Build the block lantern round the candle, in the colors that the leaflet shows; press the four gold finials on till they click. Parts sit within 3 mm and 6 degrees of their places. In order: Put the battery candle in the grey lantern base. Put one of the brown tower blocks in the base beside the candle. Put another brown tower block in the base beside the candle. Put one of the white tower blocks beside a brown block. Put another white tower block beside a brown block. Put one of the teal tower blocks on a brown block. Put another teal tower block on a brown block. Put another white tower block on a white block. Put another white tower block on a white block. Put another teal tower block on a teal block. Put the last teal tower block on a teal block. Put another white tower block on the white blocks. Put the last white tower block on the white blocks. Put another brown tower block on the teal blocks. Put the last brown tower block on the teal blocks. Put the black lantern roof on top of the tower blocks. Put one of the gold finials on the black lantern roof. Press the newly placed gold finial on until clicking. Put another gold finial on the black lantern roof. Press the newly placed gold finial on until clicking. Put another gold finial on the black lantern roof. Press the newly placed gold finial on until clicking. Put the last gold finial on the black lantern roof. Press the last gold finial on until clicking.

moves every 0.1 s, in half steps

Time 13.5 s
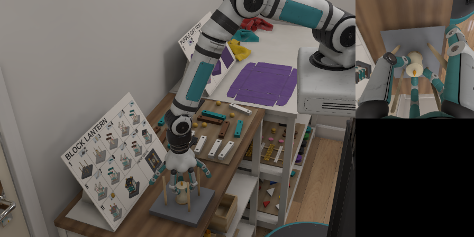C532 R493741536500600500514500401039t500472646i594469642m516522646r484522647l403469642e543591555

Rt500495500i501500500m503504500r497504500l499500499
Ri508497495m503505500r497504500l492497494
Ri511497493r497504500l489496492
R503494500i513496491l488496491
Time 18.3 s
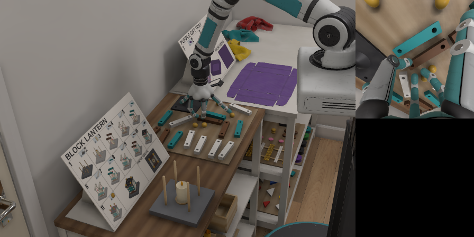C532 R514753664500600500456500410027t500478647i613463629m513517647r487517646l388464630e552600634

R503524500t500505500m497496500r503496500
Rt500500499m499498500r501498500
R501498499t500504498i499500501m499497499r501498499l500500499
Rt500507496i496501504m498495497r502496497l503501502
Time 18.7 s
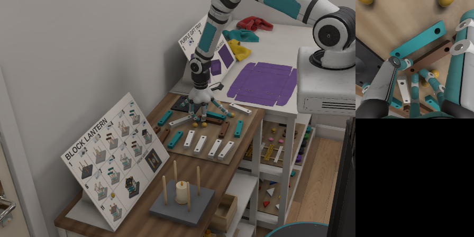C532 R514756664500600500456500410022t500480647i613463629m511515647r489516647l389464631e551603635

R500496500i493502506m498496497l505502505
R500476500i493503506m498495497l505501504
R501450499i494502505l503501503
R503420497i494502505r501496499l503501502
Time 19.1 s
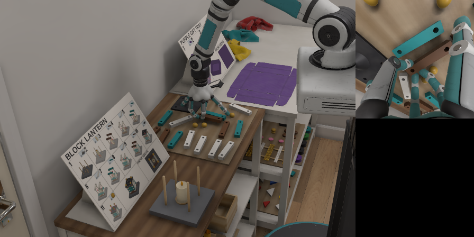C532 R514751664500600500456500410021t500481646i606466635m510515646r490515646l395466636e552599634

R500398492i494502505l503501502
R499392472500494500500
R498402450500486500500i499500501
R495424426500476500500
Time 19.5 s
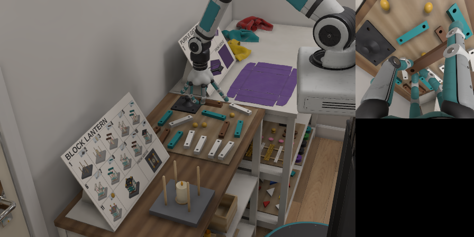C532 R513730658500600500461500408021t500481646i601467639m510515646r490515646l402468641e558581626

R492448408500466500500
R491470395499462499500
R490482390499462499500
R490486390500462500500
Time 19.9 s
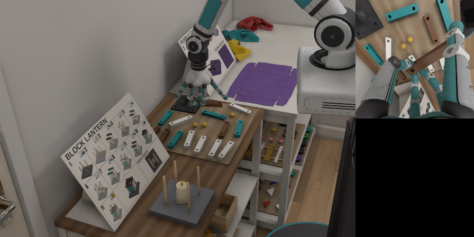C532 R511722637500600501486501401021t500481646i601467639m510515646r490515646l402468641e558572613

R491488392500460500500
R493488391497460500500m499495498r500495498
R493488391497460500500
R491488392499462501500
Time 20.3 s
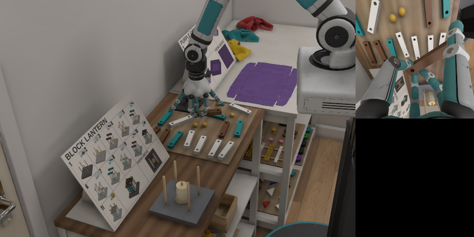C532 R509720613500600500515500401021t500481646i601467639m510515646r489515646l402468641e556568600

R491488392500462500500
R491488392499460499500
R491490392497460500500
R491490392499462501500
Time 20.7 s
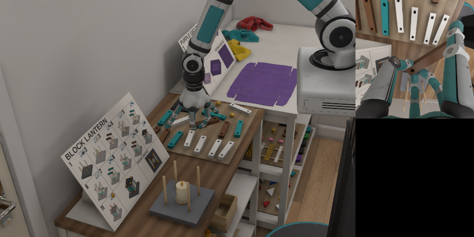C532 R506718590500600501543500410021t500481646i601467639m510515646r489515646l402468641e556566586

R491490392499462501500
R491492392497462500500
R491496392499462499500
R491498392500460500500
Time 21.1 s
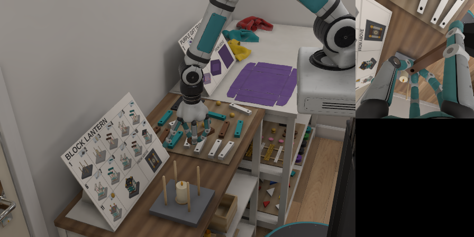C532 R504717566500600501567500426021t500481646i601467639m510515646r489515646l402468641e556567574

R491500392499460501500
R493502393497462500500
R493504393499462499500
R491506392499468501500
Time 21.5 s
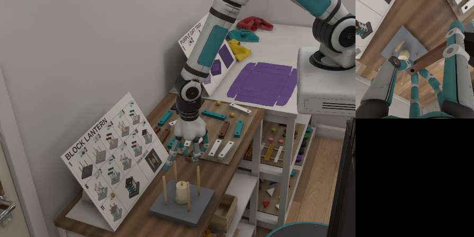C532 R501717543500600501586500448021t500481646i601467639m510515646r489515646l402468641e556570561

R491506395499474501500
R493506415m500495498
R497504440500494500500
R500500470
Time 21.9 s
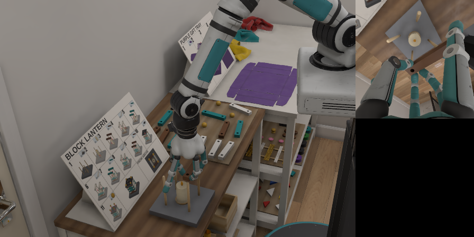C532 R499719524500600501591500459021t500481646i601467639m511515646r489515646l402468641e555575551

hold
R501498501497500500500
hold
hold
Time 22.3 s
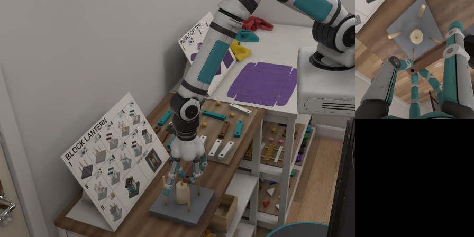C532 R499719522500600500592500460021t500481647i601467639m511515646r489515646l402468641e555576551

hold
hold
R504496504
hold
hold
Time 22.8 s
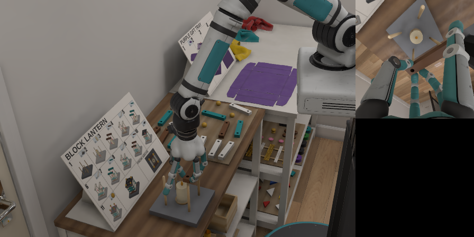C532 R500719523500600500592500460021t500481647i601467639m511515646r489515646l402468641e555575551

R503498503
hold
hold
R501506501
R501514504
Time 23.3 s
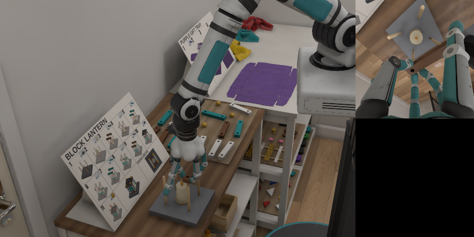C532 R500720523500600500592500460021t500481647i601467639m511515646r489515646l402468641e555576551

R501518504500502500500
R501518501
R504528502
R504540502
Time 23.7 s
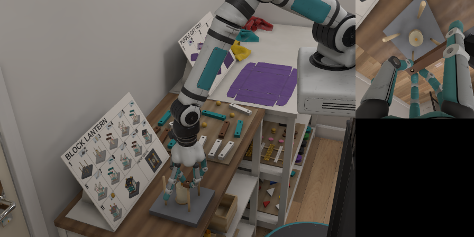C532 R500726523500600500591500459021t500481647i601467639m511515646r489515646l402468641e553579550

R501556501
R501568501m501495499
R503572503
R501568501t500505498m501496499r500496498l497499498
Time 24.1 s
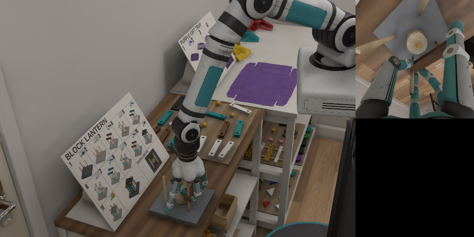C532 R499741523501600500591499459021t500481647i601467639m511515647r489515646l402468641e547589547

R504554502t500502499m500499499r500499499l499500499
R503538500t500499500i501500500m500500499r500501500l499500500
R501518501m500501500
Rt500499500m501501500r499501501
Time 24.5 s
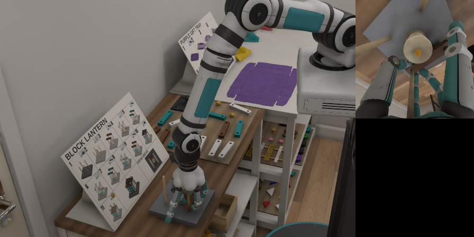C532 R499748523500600500591500459023t500479647i601467639m511516647r489516646l402469642e544596546

Rm501501500r498501500l499500500
Rt500498500m502502500r497502500
Ri499500501r498502500
R504494502i502499499l497499498
